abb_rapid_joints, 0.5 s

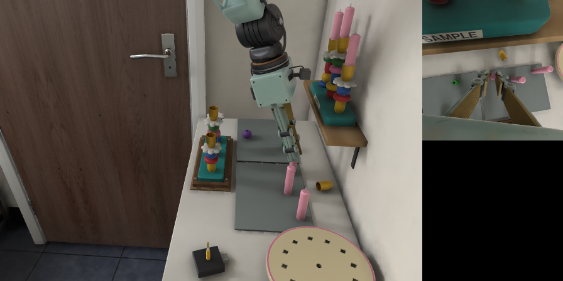R joints -36 56 84 -31 31 -103, 869 504 85, 33 -9 -94, -26 -97 0, 19. Torso joints 158. Base. Camera 711 -254 599, -7 84 -54, 100 8 -1
MoveAbsJ [-36.3,56.0,83.6,-31.1,31.4,-103.3], vmax, fine, tool0;
g_MoveTo 19.2;
Set_torso [158.2];
Set_base [0.0,0.0,0.0];

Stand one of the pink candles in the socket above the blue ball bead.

MoveAbsJ [-36.7,54.5,84.8,-30.8,31.8,-103.2], vmax, fine, tool0;
g_MoveTo 12.9;
Set_base [0.1,0.0,0.0];
